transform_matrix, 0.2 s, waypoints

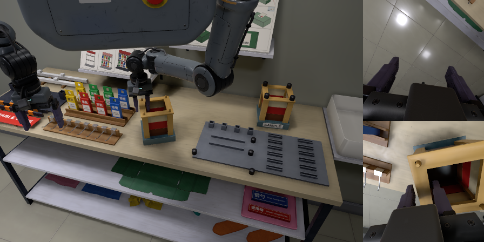R 369 17 937, 0 0 -100, 8 -100 0, 37. L 150 320 1050, 0 0 -100, 0 -100 0, 94. Base. Camera -544 -45 1555, 79 -9 -61, -12 -99 -1
right matrix: 0.997 0.077 0.001 0.369 0.077 -0.997 0.002 0.017 0.002 -0.002 -1.000 0.937; gripper: 0.037
left matrix: 1.000 0.000 0.000 0.150 0.000 -1.000 0.000 0.320 0.000 0.000 -1.000 1.050; gripper: 0.094
base: 0.000 0.000 0.000

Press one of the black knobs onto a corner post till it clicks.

right matrix: 0.997 0.079 0.001 0.370 0.079 -0.997 0.001 0.017 0.001 0.000 -1.000 0.937
